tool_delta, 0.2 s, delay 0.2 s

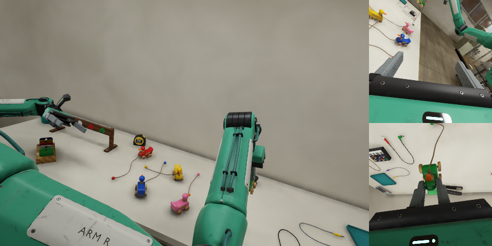R 268 350 548, 41 88 23, -82 25 51, 23. L -414 386 775, 85 13 -51, -39 -49 -77, 110. Camera 1451, 6 35 94, 99 -17 0

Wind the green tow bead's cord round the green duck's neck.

R493477424499484452477 L500500499
